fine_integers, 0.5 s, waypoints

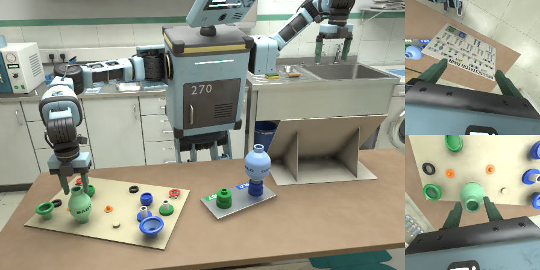R 430 -575 136, 0 0 -100, 23 97 0, 50. L 339 391 462, 0 0 -100, 0 100 0, 110. Base. Camera 1298 -424 700, -86 27 -43, 30 95 -1
43016,-57460,13590,-3618,-31165,-57,5025,33925,39086,46226,3,-31391,-26,11000,0,0,0

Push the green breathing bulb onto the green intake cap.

43014,-57454,13579,-3620,-31164,-54,0,33923,39098,46224,2,-31392,-20,11000,-9,-14,-1
